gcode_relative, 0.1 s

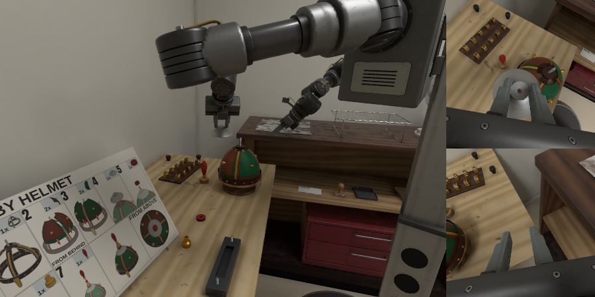R 495 -186 186, 69 12 -72, 17 -98 0, 29. L 507 198 295, 42 -46 -79, -75 -67 -1, 27. Base. Camera -80 914 524, 59 -74 -33, -78 -63 1

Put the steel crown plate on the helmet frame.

T2 G91 G1 X-6.5 Y-9.6 Z-1.7 A0.2 B-0.1 C-2.9 S14.6
